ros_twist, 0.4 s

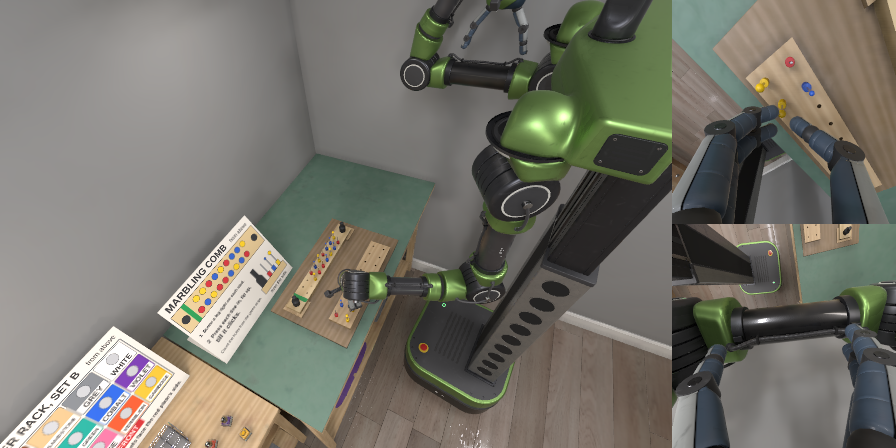R 260 -219 1526, 0 0 -100, 100 0 0, 126, tips 0 -75 146, 12 74 147, -12 74 147. L 393 358 896, 0 0 -100, 81 -59 0, 12, tips 0 15 145, 12 -14 147, -12 -14 146. Base. Camera 77 759 1898, 42 -50 -76, -83 -55 -9

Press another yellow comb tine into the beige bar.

right_twist: {linear: {x: 0.000, y: 0.000, z: 0.000}, angular: {x: 0.00, y: 0.00, z: 0.00}}
right_gripper: {position: 0.126}
right_thumb: {thumb_x: 0.000, thumb_y: 0.000, thumb_z: 0.000}
right_index: {index_x: 0.000, index_y: 0.000, index_z: 0.000}
right_middle: {middle_x: 0.000, middle_y: 0.000, middle_z: 0.000}
left_twist: {linear: {x: 0.000, y: -0.001, z: -0.031}, angular: {x: -0.01, y: 0.00, z: -0.01}}
left_gripper: {position: 0.015}
left_thumb: {thumb_x: 0.000, thumb_y: 0.005, thumb_z: 0.000}
left_index: {index_x: 0.000, index_y: -0.003, index_z: 0.000}
left_middle: {middle_x: 0.000, middle_y: -0.003, middle_z: 0.000}
cmd_vel: {linear: {x: 0.000, y: 0.000}, angular: {z: 0.000}}
